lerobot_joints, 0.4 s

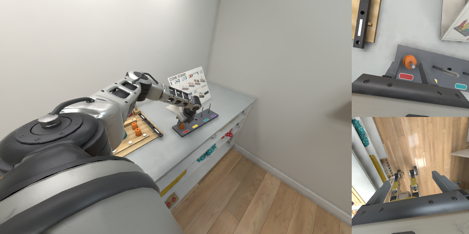R joints 125 42 -98 108 -60 97 -114, 374 -152 392, 0 0 -100, 0 -100 0, 110. L joints 82 52 -113 71 70 -70 116, 495 472 57, 2 41 -91, 100 -5 0, 49. Torso joints 446. Base. Head 49 38. Camera 96 66 552, 51 60 -62, 76 -65 0
{"right_j1.pos": 125.3, "right_j2.pos": 41.7, "right_j3.pos": -97.7, "right_j4.pos": 107.8, "right_j5.pos": -60.1, "right_j6.pos": 97.3, "right_j7.pos": -113.7, "right_grip.pos": 100, "left_j1.pos": 82.2, "left_j2.pos": 52.3, "left_j3.pos": -113.0, "left_j4.pos": 70.8, "left_j5.pos": 70.4, "left_j6.pos": -69.5, "left_j7.pos": 115.7, "left_grip.pos": 44, "t1.pos": 446.4, "forward.pos": 0.0, "left.pos": 0.0, "turn_left.pos": 0.0, "pan.pos": 49.5, "tilt.pos": 38.0}

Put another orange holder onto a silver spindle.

{"right_j1.pos": 125.3, "right_j2.pos": 41.7, "right_j3.pos": -97.7, "right_j4.pos": 107.9, "right_j5.pos": -60.1, "right_j6.pos": 97.2, "right_j7.pos": -113.7, "right_grip.pos": 100, "left_j1.pos": 82.9, "left_j2.pos": 52.8, "left_j3.pos": -112.8, "left_j4.pos": 71.6, "left_j5.pos": 70.3, "left_j6.pos": -70.3, "left_j7.pos": 115.6, "left_grip.pos": 49, "t1.pos": 446.5, "forward.pos": 0.1, "left.pos": 0.0, "turn_left.pos": 0.0, "pan.pos": 49.4, "tilt.pos": 38.0}
